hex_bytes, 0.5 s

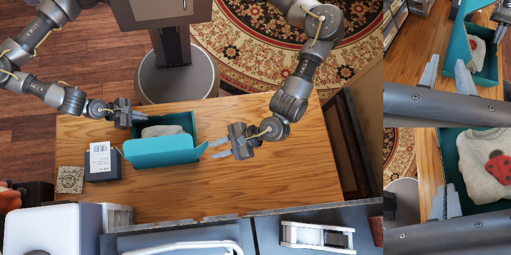R -216 1101 376, 70 71 9, 12 0 -99, 3. L 50 946 208, -80 57 -16, -19 1 98, 28. Base. Camera 1160, -3 96 29, 100 3 0

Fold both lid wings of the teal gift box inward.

8137F680D7F3801808F5080C80A80D800800800BF8800800800
